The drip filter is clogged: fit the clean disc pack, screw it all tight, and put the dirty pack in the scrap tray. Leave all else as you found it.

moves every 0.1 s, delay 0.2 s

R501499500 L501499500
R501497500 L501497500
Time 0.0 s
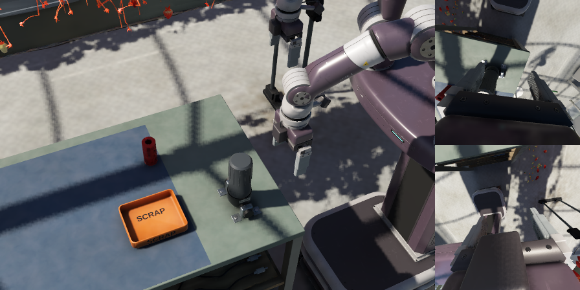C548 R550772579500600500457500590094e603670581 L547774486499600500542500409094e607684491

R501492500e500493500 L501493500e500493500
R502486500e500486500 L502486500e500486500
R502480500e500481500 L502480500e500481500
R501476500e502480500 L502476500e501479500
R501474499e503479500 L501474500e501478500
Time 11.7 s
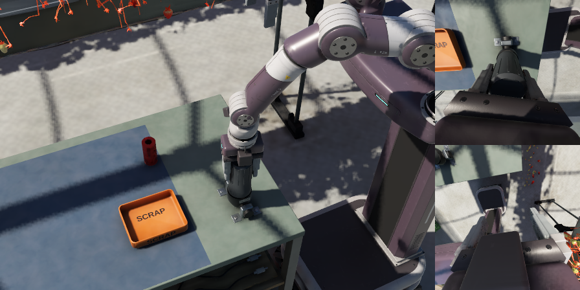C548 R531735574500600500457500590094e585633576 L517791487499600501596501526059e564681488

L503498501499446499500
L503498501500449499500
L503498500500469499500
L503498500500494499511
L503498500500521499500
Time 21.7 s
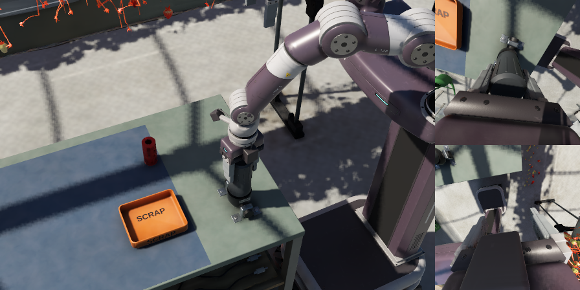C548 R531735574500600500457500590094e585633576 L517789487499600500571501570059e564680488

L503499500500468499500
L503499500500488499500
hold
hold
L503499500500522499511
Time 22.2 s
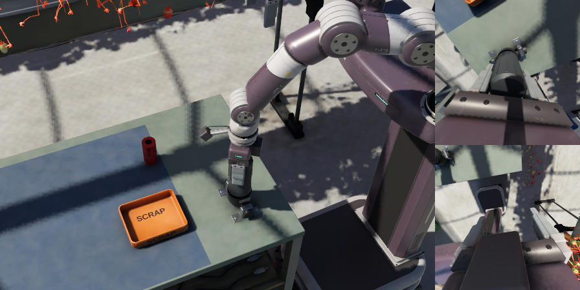C548 R531735574500600500457500590094e585633576 L517789487499600500520500598059e564680488

L503499500500546499500
L502499500500554499500
L502499500500554499500
L501500500501554499500
L501500499501555500500
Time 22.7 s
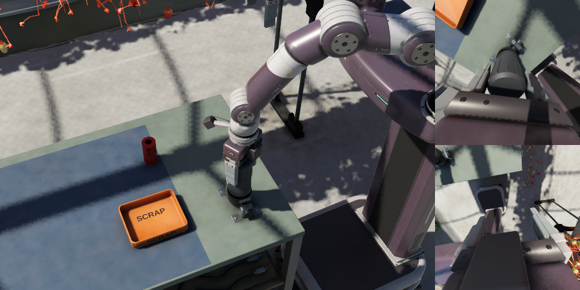C548 R531735574500600500457500590094e585633576 L518789487500600500575500566070e564680489

L501499499501555500500
L502499500500554500500
L502499500500554500500
L501499500501554500500
L501499500501554500500
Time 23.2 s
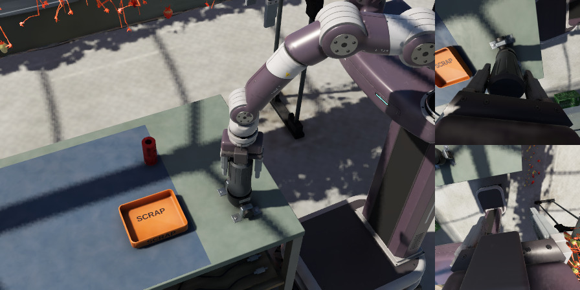C548 R531735574500600500457500590094e585633576 L518789487500600500595500469070e564680489

L501499499500554500500
L501499499500554500500
L501499500500554500500
L502499500501555500500
L502499500501554500500
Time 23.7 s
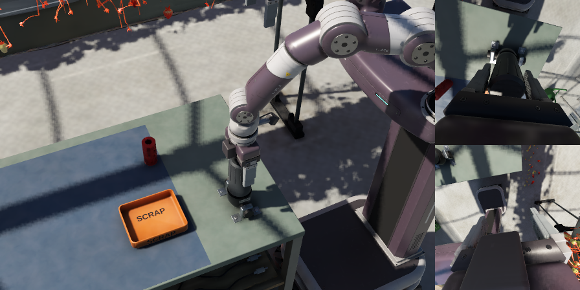C548 R531735574500600500457500590094e585633576 L518789487500600500521500402070e564680489

L501499500500554500500
L501499500500555500500
L501499499500555500500
L501499499500554500500
L501499500500555500500
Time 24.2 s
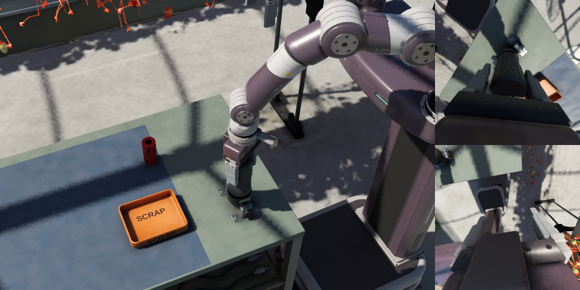C548 R531735574500600500457500590094e585633576 L518789487500600500426500432070e564680489

L501499500501551500500
L501499500501531500500
L501499499500507500475
L501499500499478500500
L501499500499456501500
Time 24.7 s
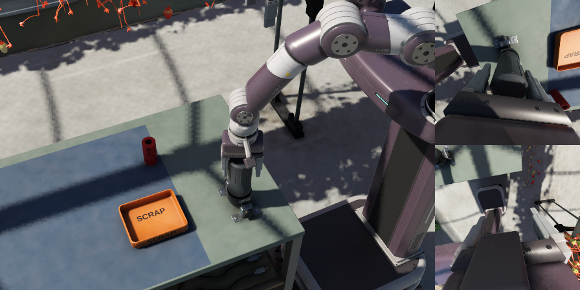C548 R531735574500600500457500590094e585633576 L518789487500600500400500505070e564681489

L501499500500447501500
L501499499500445500500
L503499500500445499500
L504499500500445500500
L504499500500446500500
